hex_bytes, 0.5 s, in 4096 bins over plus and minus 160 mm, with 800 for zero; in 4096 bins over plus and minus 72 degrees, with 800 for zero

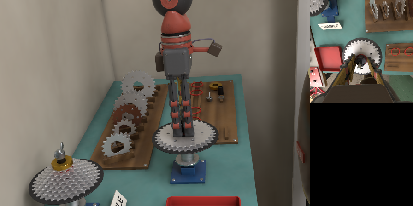R 12 452 828, -1 99 -10, 14 10 98, 40. Base. Camera 577, -5 43 90, 99 12 0

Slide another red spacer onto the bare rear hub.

7FB7FA8028008008009EC800800800
